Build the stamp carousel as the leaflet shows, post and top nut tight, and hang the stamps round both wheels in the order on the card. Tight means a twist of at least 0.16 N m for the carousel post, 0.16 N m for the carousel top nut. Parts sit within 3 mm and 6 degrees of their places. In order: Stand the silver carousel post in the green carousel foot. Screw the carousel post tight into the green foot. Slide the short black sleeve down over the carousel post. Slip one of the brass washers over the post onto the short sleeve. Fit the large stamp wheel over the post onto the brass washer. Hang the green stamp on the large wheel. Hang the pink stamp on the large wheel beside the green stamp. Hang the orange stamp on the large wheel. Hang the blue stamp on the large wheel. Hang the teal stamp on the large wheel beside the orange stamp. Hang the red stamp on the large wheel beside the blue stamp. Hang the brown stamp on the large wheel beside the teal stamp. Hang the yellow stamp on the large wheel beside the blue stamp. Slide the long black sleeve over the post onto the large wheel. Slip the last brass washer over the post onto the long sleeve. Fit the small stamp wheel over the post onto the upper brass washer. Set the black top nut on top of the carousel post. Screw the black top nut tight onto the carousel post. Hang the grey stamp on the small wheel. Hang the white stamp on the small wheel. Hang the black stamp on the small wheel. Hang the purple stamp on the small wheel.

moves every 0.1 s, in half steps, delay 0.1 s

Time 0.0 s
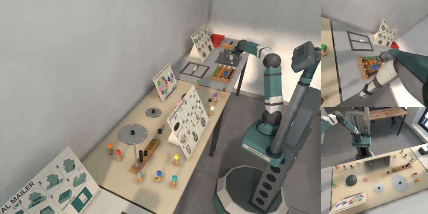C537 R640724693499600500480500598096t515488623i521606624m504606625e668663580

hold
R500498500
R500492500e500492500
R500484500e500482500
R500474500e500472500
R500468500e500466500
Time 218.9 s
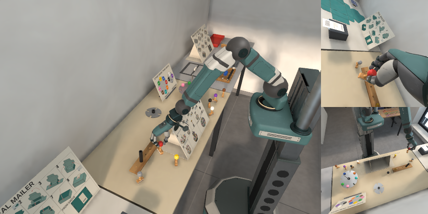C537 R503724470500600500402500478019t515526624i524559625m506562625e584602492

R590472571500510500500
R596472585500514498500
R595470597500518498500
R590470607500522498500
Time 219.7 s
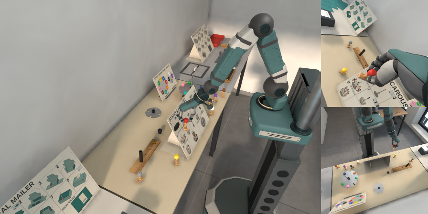C537 R539713508499600499400500507019t515526624i524559625m506562625e610583508

R557482633502538498500
R551484639502540498500
R548486643502540498500
R550488643502542498500
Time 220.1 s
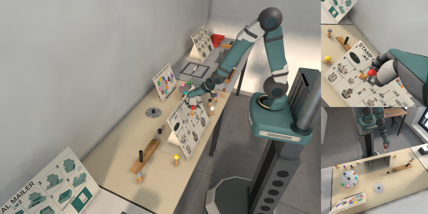C537 R549709534500600499406500533019t515526624i524559625m506562625e618580514

R559492641502542500500
R567496640502542500500
R577500634502542498500
R581504630502540498500
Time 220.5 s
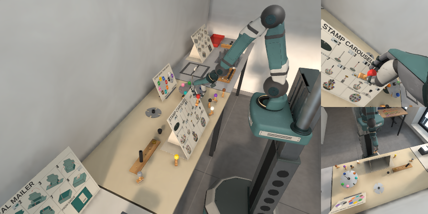C537 R561708560499600499419500559019t515526624i524559625m506562625e623579521

R581512630502540498500
R577518630502538498500
R569524634502536498500
R563532636502534498500
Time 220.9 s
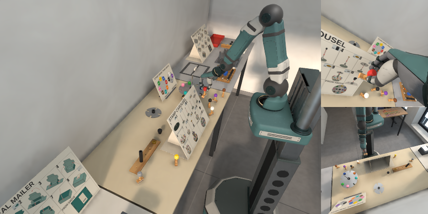C537 R575711584500600499437500578019t515526624i524559625m506562625e623582531

R557544635502530500500
R549554631502526500500
R541568624502522500500
R538582616502518500500
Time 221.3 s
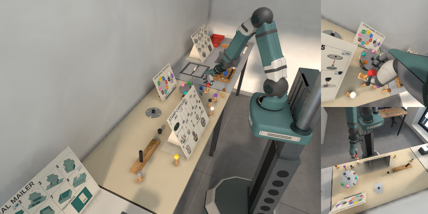C537 R584722610500600499453501588019t515526624i524559625m506562625e620592550

R529596602502514500500
R521606589502510500500
R512604569502508500500
R507594550
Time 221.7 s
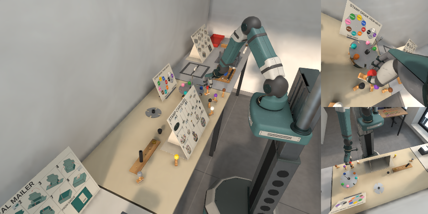C537 R588742627500600499460501592019t515526624i524559625m506562625e617610569

R502568532502502500500
R501544518
R500520508
hold
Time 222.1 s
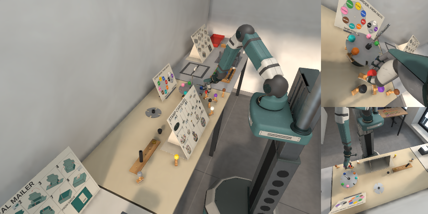C537 R588752632500600500461500592019t515526624i524559625m506562625e616619574

hold
R502502500
hold
hold
hold
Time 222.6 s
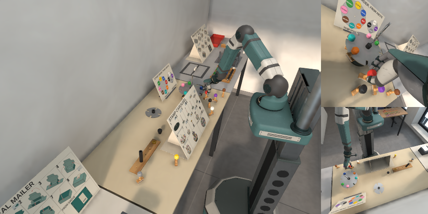C537 R588753632500600500461500592019t515526624i524559625m506562625e616619575

R494504504500498500500
R485508509500496498500
R475512517500494498500
R469512522500492498500
R469510522
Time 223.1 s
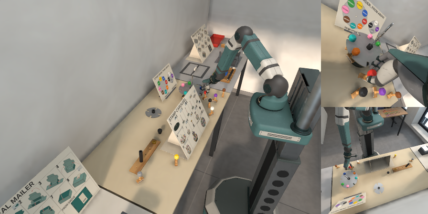C537 R584755634501600500459500591019t515526624i524559625m506562625e614623576

R471504522502496500500
R473500521502496500500
R475500519
R477500511500498500500
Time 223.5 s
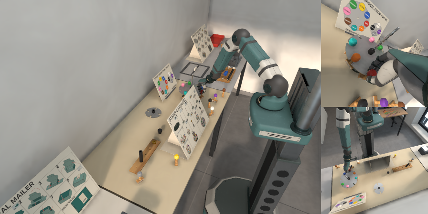C537 R579756639502600501455500590019t515526624i524559625m506562625e611626576

R482502501500496500500
R484504493
R489508489500498500500
R492508494
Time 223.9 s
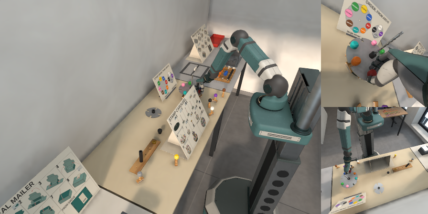C537 R575756639502600501454500589019t515526624i524559625m506562625e610627576

R496506496
R498502500
hold
hold
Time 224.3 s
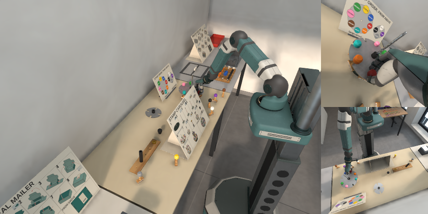C537 R575757638502600500453500588019t515526624i524559625m506562625e609628576

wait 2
Rt500505499i499499500m500496498
Rt501500500i500499500m500499500
Rt500498500i500502500m500502500
Rt500496500i500504500m500504500
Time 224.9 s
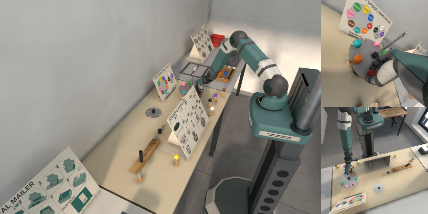C537 R575757638502600500453500588023t515524624i524561625m506564625e609628576

Rt500494500i500512500m500510500
hold
Rt500499500i500507500m500505500
Rt500502500m501501500
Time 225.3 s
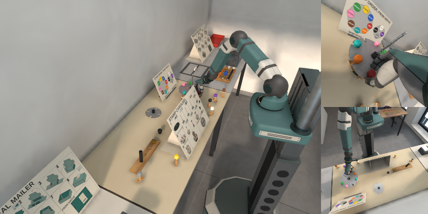C537 R575757638502600500453500588036t515521624i524572625m506572625e609628576

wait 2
R500494500
R500484500
R502466500
R506454500t500495500i500505500m500504500
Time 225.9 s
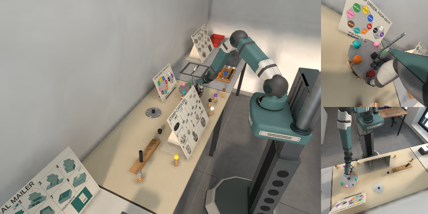C537 R575755638502600500453500588035t515522624i524572625m507572625e610625575

R524452509500504500500
R545460520500510500500t500496500
R576478534500518500500
R602498545498522500500
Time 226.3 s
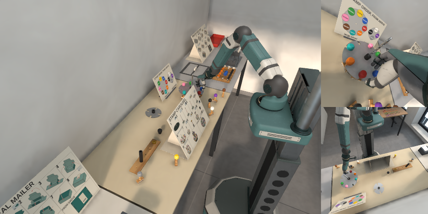C537 R581746641502600501457500591044t515517624i524576625m507576626e616619574

R619516554498526500500
R627526557500528502500
R631532557502528502500
R631534557502528500500
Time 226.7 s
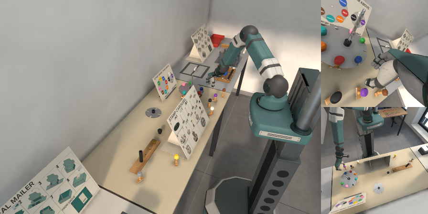C537 R604750652501600500475500597044t515517624i524577625m507576626e628623581

R621534553500524500500
R604530544500520500500
R574522532502514500500
R549514521502510500500
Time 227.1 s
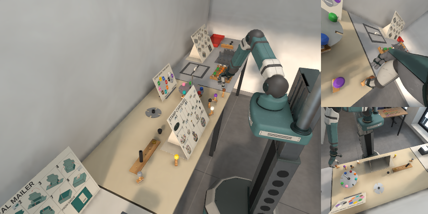C537 R627756662500600500491500600044t515517624i524577625m507576626e638631585

R526506509
hold
hold
hold
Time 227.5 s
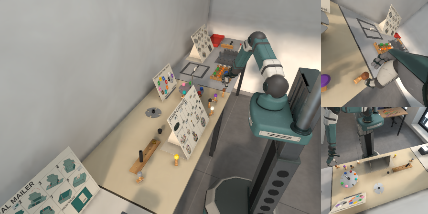C537 R631758663500600500494500600044t515517624i524577625m507576626e640632586

hold
R500506500
R500516502
R500528502
R502534502
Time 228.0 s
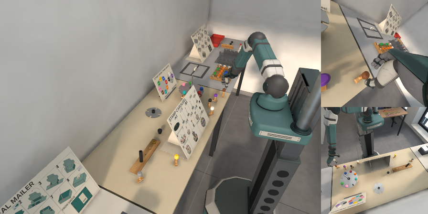C537 R631760664500600500494500600044t515517624i524577625m507576626e640634587

R502538500
R502534502t500506500i500495500m500495500
R500524500
R500514500i500495500m500495500
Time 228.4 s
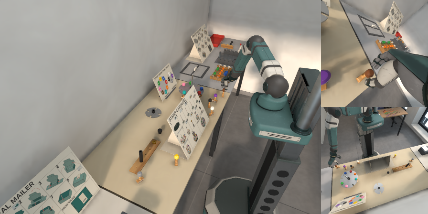C537 R632767664500600500494500600039t515520624i524574625m507573626e640640588

R500506500t500504500i500495500m500494500
Rt500504500i500496500m500495500
Rt500504500i500495500m500494500
Rt500504500i500495500m500494500
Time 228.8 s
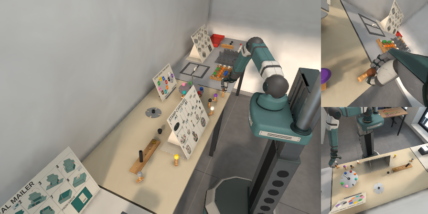C537 R632768664500600500494500600027t515525624i524568625m507567626e640641589

Rt500504500i500495500m500494500
Rt500499500i500495500m500499500
Rt500502499i499500500m500498499
Rt500507498i499499499m500497498
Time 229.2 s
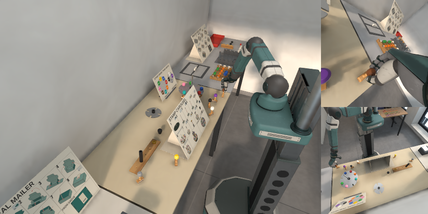C537 R632768664500600500494500600022t515526625i524563626m507563626e640641589

Rt501511498i499498499m499495498
Rt501508498m499496498
hold
Ri500496499
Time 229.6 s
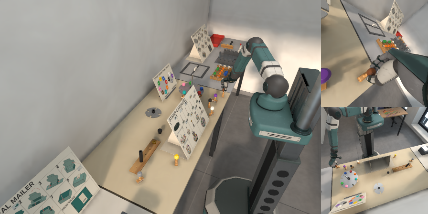C537 R632768664500600500494500600020t516528624i524565625m506562625e640641589

Rt500507499
hold
Rt500508498i499496499
hold
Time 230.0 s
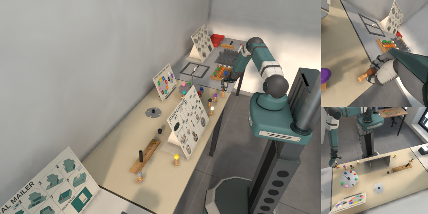C537 R632768664500600500494500600020t515528624i524564625m506562625e640641589

R500498500
R500492500t500508498
R500480500
R500464500t500509498
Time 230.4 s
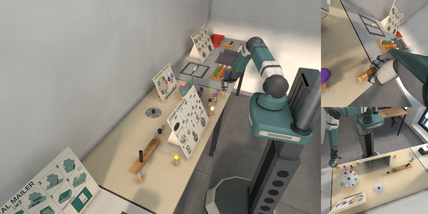C537 R632767664500600500494500600020t515528624i524564625m506562625e640639588

R500448500i499495499
R498434500
R494426500m500496499
R480418495498496500500
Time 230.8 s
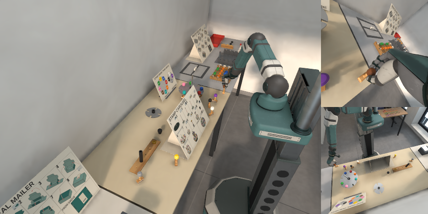C537 R631756664500600501494499600020t515528624i524564625m506562625e640629585

R462412492498492500500
R437406489500488500500
R415400485500484500500
R401398481500482500500
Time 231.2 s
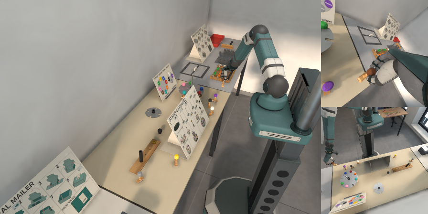C537 R622738662500600501488499599020t515528624i524564625m506562625e635615577

R391398480498480500500
R387404480498480500500
R381408482498480500500
R375414481500480500500
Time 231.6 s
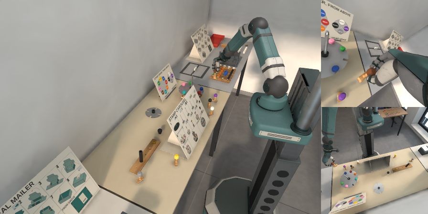C537 R601717658500600500474500597020t515528624i524564625m506562625e627604568

R369420481500478500500
R365434479500478500500
R361450481500478500500
R359476482500478500500
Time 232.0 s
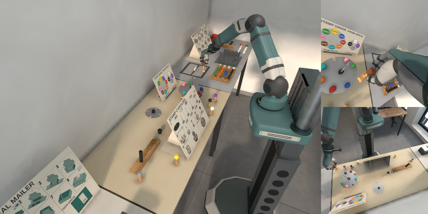C537 R575702655500600500459500591020t515528624i524564625m506562625e618602562

R359502484500478500500
R366538489500482500500
R380570494500484502500
R402602499500488502500
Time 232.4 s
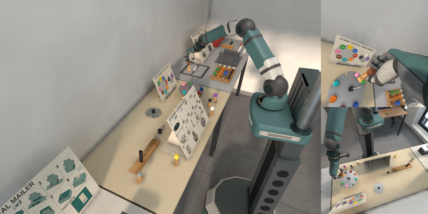C537 R547705652501600500446501584020t515528624i524564625m506562625e606613565

R422622502502490502500
R442636505502494502500
R458642508502496502500
R472636509
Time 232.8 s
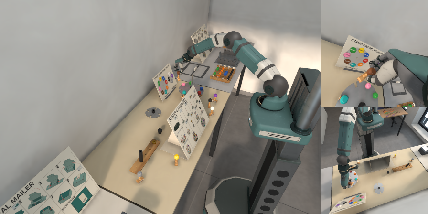C537 R532730653501600499441501581020t515528624i524564625m506562625e596635571

R482618507
R492586506
R498556504502500500500
R500526504t499509498i499494498
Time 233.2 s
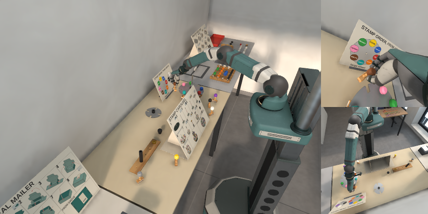C537 R529751654500600500440500580020t515528624i524564625m506562625e594652574

hold
hold
hold
hold
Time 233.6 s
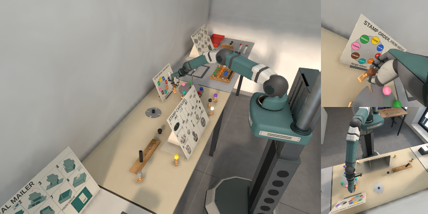C537 R529753655500600500440500580020t513528624i523563625m506562625e594653574

R508504500500502502500
R518510499502504502500
R530514498502504502500
R538514498500506502500
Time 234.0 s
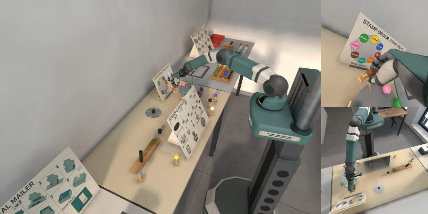C537 R531754654499600501441499581020t513528624i523563625m506562625e595651574

R540508498500506502500t502510498i499496499
R538502498500506500500
R534500498
R528500495500504500500
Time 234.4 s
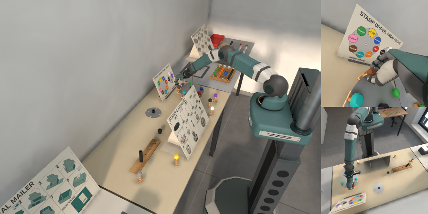C537 R539756654498600501445498583020t514528624i523564625m506562625e597647575

R521502487500502500500
R513502477
R507502472500498498500
R505506472
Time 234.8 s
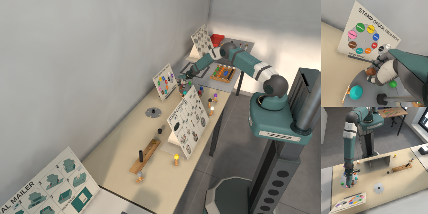C537 R542756651498600501446498584020t514528624i523564625m506562625e598643575

R503508482
R500508492
R500506498
R500502500500500500500
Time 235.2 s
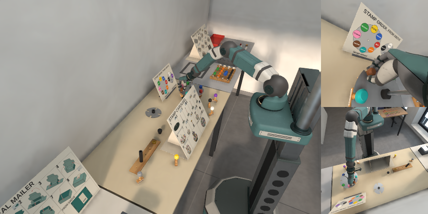C537 R543757648498600501445498583020t514528624i523564625m506562625e597642575

hold
hold
hold
Rt500504499i500497499m500498499
Rt500499500i500499500m500499500
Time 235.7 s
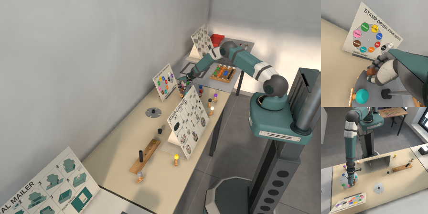C537 R543758648498600501445498583020t514528624i523564625m506563625e598642575

Rt500498500i500502500m500502500
Rt500496500i500505500m500504500
Rt500494500i500508500m500510500
Rt501496500i500505500m500508500
